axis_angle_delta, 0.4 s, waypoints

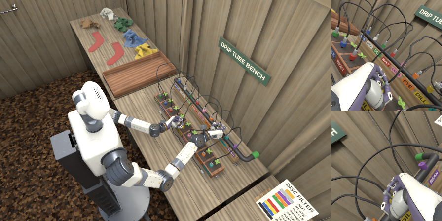R 773 -123 1008, 75 61 -24, 64 -77 3, 0, tips 18 36 106, 19 57 109, 6 45 62, -10 44 55, -23 42 50. L 593 36 936, 77 -57 -28, -59 -81 0, 1, tips 17 -34 106, 19 -56 108, 6 -45 62, -10 -43 56, -22 -42 50. Base. Camera 78 -638 2204, 29 53 -80, 87 -49 -1

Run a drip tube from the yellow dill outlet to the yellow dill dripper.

right position: 0.8 0.0 -0.7; rotation: 0.98 0.21 -0.04 0.2; gripper: 0.0; thumb: 0.1 1.4 -0.8; index: 0.3 -1.5 -0.9; middle: 0.0 0.1 -0.1; ring: -0.1 0.0 0.0; little: 0.0 0.0 0.0
left position: 0.7 0.1 -0.7; rotation: -0.45 0.89 -0.04 0.4; gripper: 0.0; thumb: 0.2 -1.2 -0.5; index: 0.3 1.4 -0.9; middle: 0.0 0.0 0.0; ring: 0.0 0.0 0.0; little: 0.0 0.0 0.0
